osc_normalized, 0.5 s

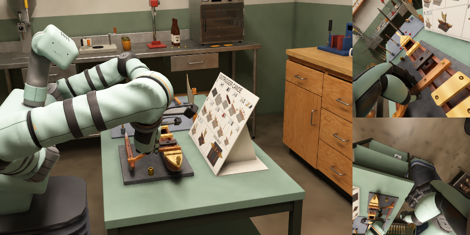R 404 -386 318, 31 93 -20, -42 -5 -90, 20, tips 13 23 105, 20 55 105, 5 56 105. L 460 54 92, 1 -1 -100, 4 -100 1, 10, tips 12 -28 105, 20 -50 106, 5 -51 105. Base. Camera 305 -1185 626, 18 93 -32, 98 -20 -5

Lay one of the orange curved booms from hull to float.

[0.000, 0.000, 0.000, 0.000, 0.000, 0.000, 0.50, 0.000, 0.000, 0.000, 0.000, 0.000, 0.000, 0.000, 0.000, 0.000, -0.001, 0.000, -0.005, 0.000, 0.000, 0.000, 0.54, -0.011, 0.074, 0.013, 0.003, -0.045, 0.007, 0.002, -0.041, 0.008, 0.000, 0.000, 0.000]
